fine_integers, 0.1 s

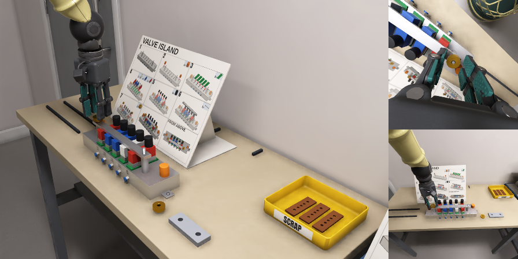R 581 -172 128, 0 0 -100, -21 98 0, 37. Camera 17 -1045 570, 66 60 -45, 67 -74 0
58056,-17177,12786,-3302,31217,-7,3661

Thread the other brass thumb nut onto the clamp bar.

57647,-18381,14868,-9719,29849,5,4442
